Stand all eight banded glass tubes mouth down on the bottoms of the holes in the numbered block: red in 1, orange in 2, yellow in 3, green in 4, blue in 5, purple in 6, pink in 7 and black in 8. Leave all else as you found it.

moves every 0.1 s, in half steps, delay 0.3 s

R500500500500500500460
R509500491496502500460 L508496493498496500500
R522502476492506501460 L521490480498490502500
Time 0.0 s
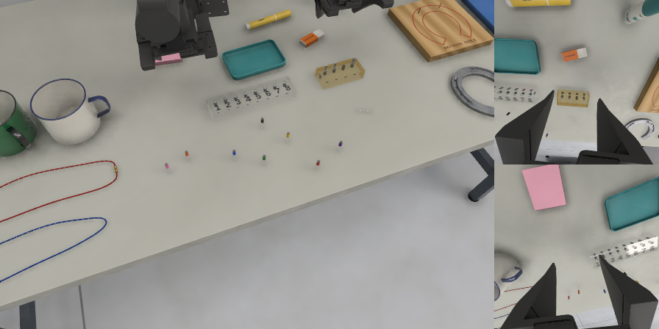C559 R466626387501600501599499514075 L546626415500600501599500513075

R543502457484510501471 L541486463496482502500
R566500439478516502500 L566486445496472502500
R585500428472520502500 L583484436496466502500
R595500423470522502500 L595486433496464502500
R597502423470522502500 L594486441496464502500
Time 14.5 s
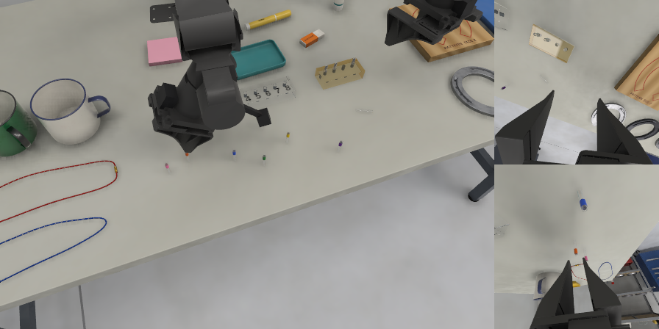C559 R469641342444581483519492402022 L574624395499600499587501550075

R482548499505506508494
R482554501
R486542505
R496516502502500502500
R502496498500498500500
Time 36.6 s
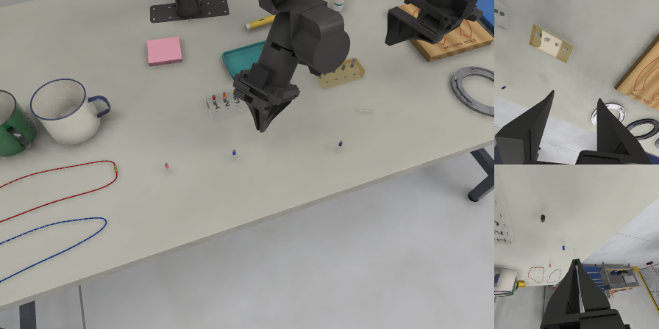C559 R505631346465580451576494436005 L574624395499600499587502550075

R489496547498458500500
R492498549498456500500
R490498551498456500500
R490498549498458500500
R487498547496458500500
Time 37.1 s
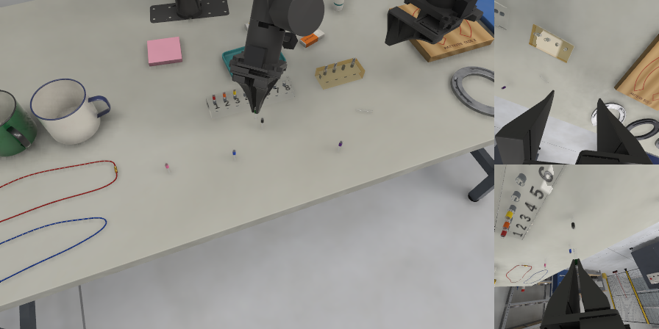C559 R502632356481579442592495462005 L574624395499600499587502550075

R487500547496458500500
R488502549498456500500
R490504549498456500500
R490514549498456500500
R489526547496458500500
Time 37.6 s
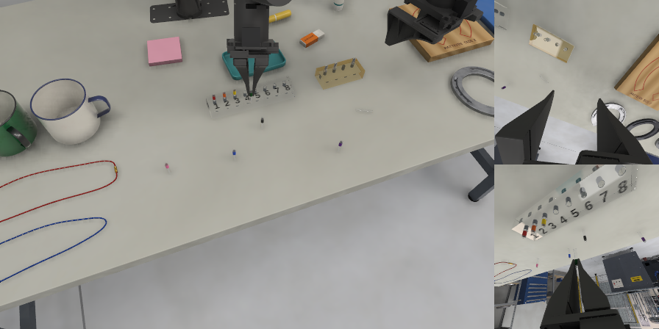C559 R500632367499579438600496493005 L574624395499600499587502550075

R491534543498462500500
R493532537498468500500
R494524527498476498500
R495514516496484498500
R497508508
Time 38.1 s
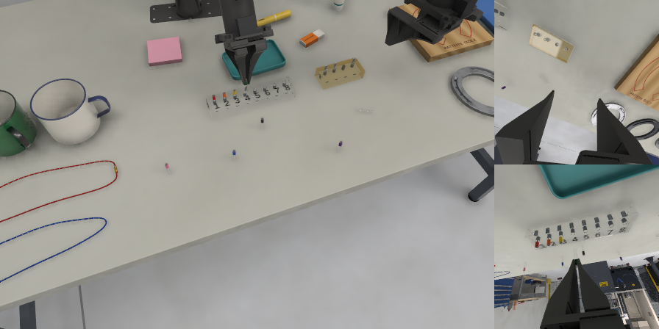C559 R498636377518579441597497524005 L574624395499600499587502550075

hold
R500498500
R502494496500500500500
hold
hold
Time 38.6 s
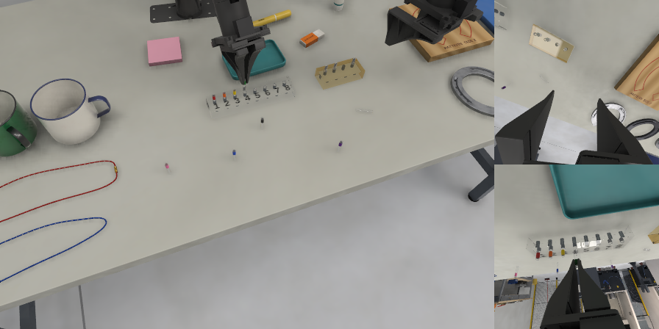C559 R497639381524578442594497535005 L574624395499600499587502550075

hold
R503492492498502496500
R505492492498504496500
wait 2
R502494494
R502496496498500500500
R502496496
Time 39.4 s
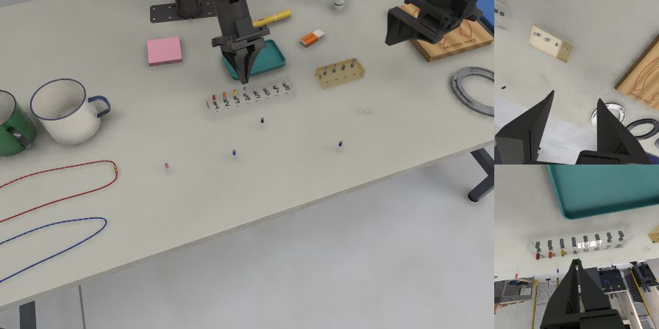C559 R498639381524578443594496534005 L574624395499600499587502550075

hold
hold
R500504496502500500500
R500510498504500502500
R500512500
R500510498502500502500
R500512496
R501510492
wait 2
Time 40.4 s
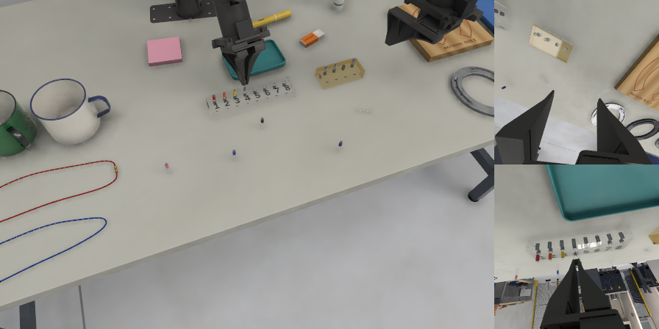C559 R498640381524579443594496534005 L574624395499600499587502550075

R502498494498500500500
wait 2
R500504496500500500500
R500508498502500502500
R502512496
R502516494502500502500
R502516494502500502500
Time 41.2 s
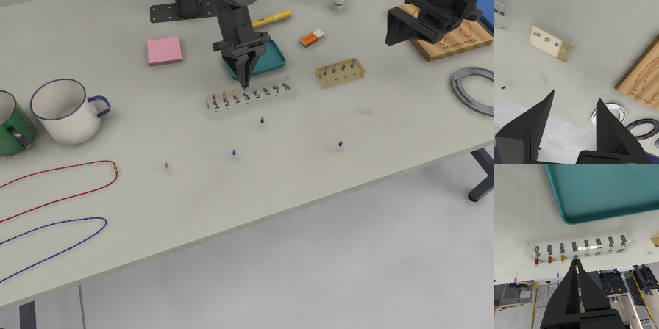C559 R498642381523580445594496534005 L574624395499600498587502550075

R502514496502500502510
R500510496502500502500
hold
hold
hold
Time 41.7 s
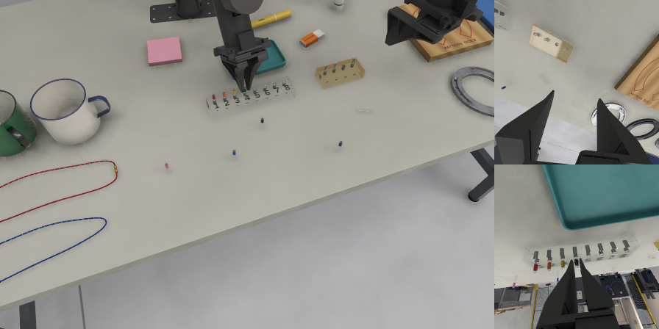C559 R498645381522582447594496534015 L574624395499600498587502550075

hold
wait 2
R502466494498500500507
R503438490498502498500
R499442482500512498500
R496466476506522500500
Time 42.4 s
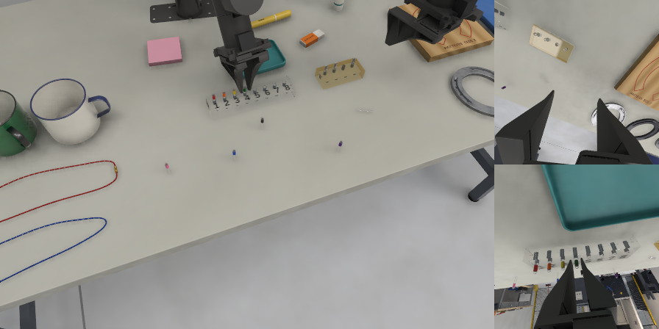C559 R498645381522582447594497534015 L574624395499600498587502550075

R496486470510534501500
R495498464514542501500
R497502460516548501500
R497502460516550501500
R497502458512550503500
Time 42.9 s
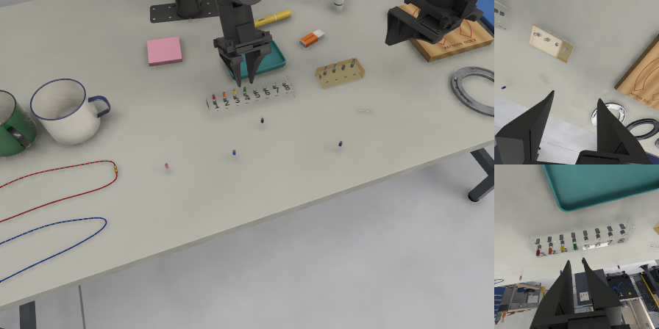C559 R498638378517584448597495524022 L574624395499600498587502550075

R495502458510550503500
R495502456508550503500
R493502456506552504500
R493502454504552506500
R491502455502550506500
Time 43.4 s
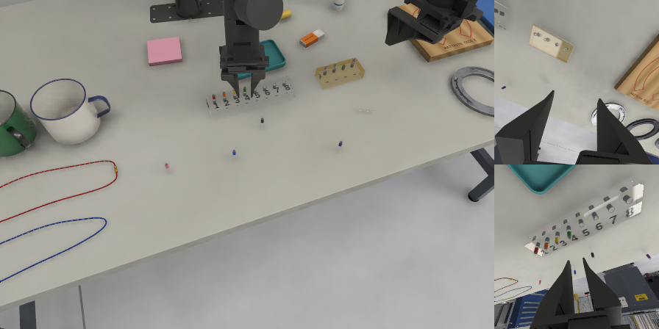C559 R497639370499588453599495489022 L574624395499600498587502550075

R488502453500550506500
R486504453496550506500
R486504453495550508500
R484504453493550509500
R482506451491550509500
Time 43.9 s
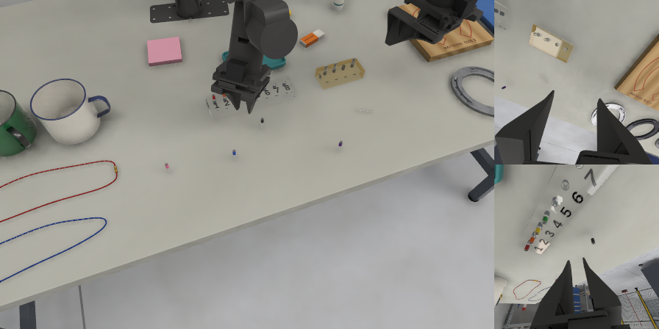C559 R496639361481589460588498453022 L574624395499600498587502550075

R480508453491550509500
R481510455489550509500
R481512455489548509500
R479514455489548511500
R481514457489546509500
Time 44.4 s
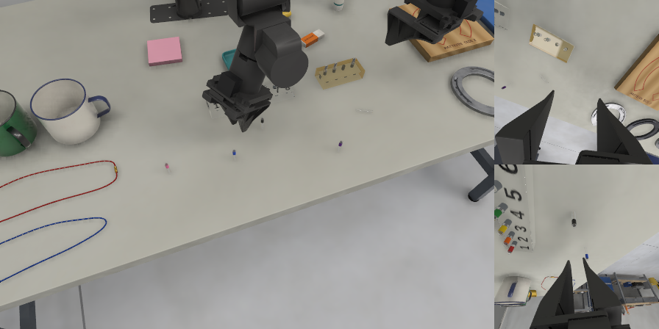C559 R494639351462586465566498425022 L574624395499600498587502550075

R490506471490532507500
R497500486494516502500
R498498496
R498500496
hold
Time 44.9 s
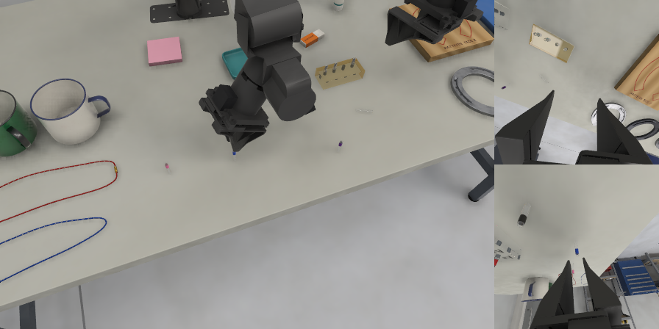C559 R491641342448581473538494408022 L574624395499600498587502550075

hold
R498528502502502504500
R500550504504502506494
R498554506
R498542506
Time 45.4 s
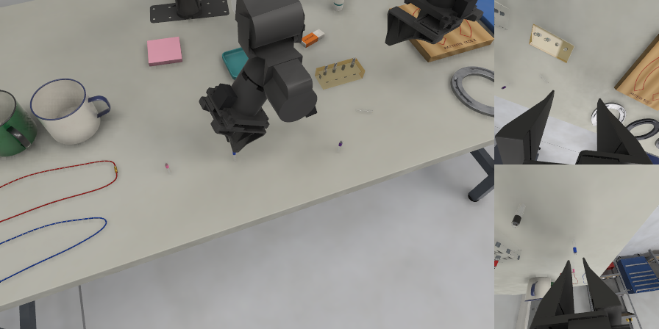C559 R491640342448581473536493407022 L574624395499600498587502550075

R498514502500500502500
R498494496498500500500
R498490498
hold
hold
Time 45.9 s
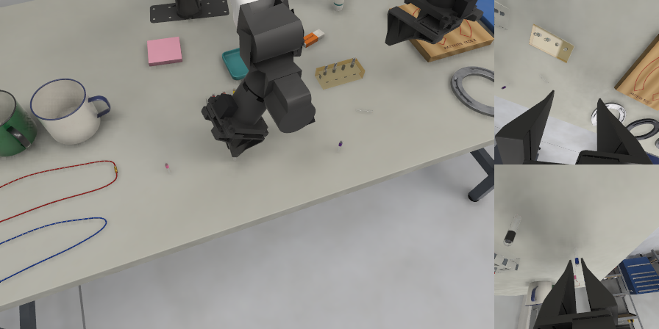C559 R491646342447580474536494407016 L574624395499600498587502550075

hold
R500492496498500500490
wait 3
R504472500498496500500
R506438506496488500497
R509414515496478498500
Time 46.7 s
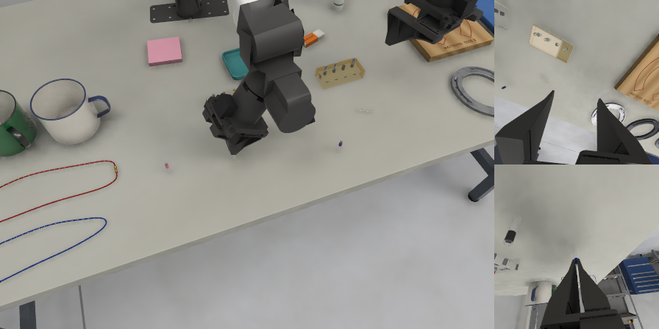C559 R491646342446580474535494407005 L574624395499600498587502550075

R514406525496468498500
R515426537498460498507
R513456543500456500500
R513482543500454500500
R513494541500454500500
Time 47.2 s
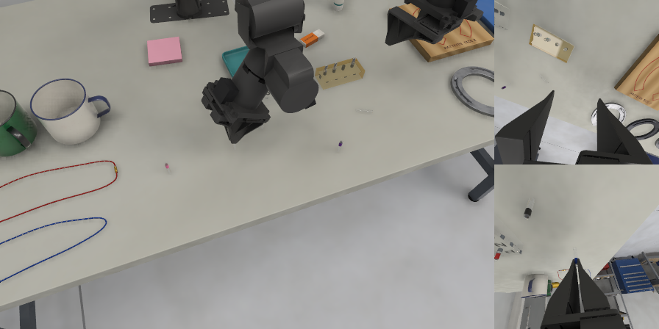C559 R492636344449580468545493411004 L574624395499600498587502550075

R513498541498454500500
R515496539498456500500
R515494541498454500500
R515494539498454500500
R513496541498454500500
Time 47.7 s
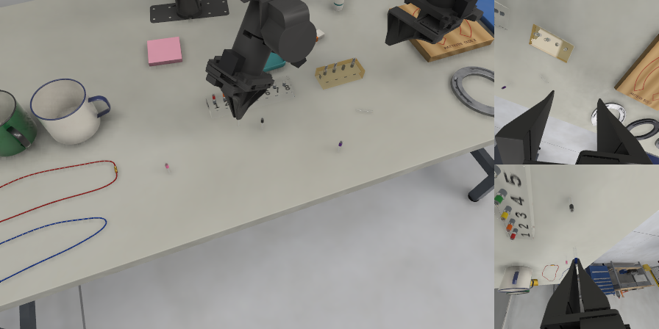C559 R494631353461580454571494430005 L574624395499600498587502550075

R513498541498454500500
R515498541498454500500
R515498541498454500500
R515498539498454500500
R513498541498454500500
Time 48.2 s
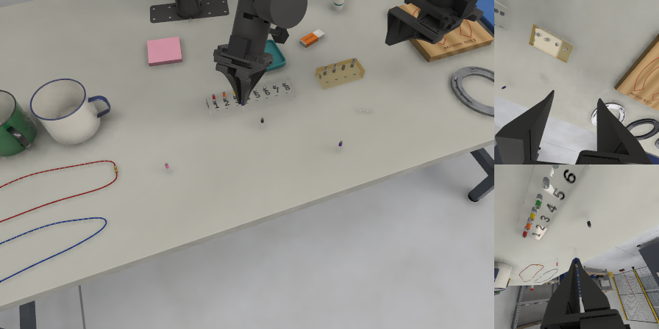C559 R497631361477579444590495457005 L574624395499600498587502550075

R513498541498454500500
R513498541498454498500
R515498541498454498500
R515500541496454500500
R515508541496454500500
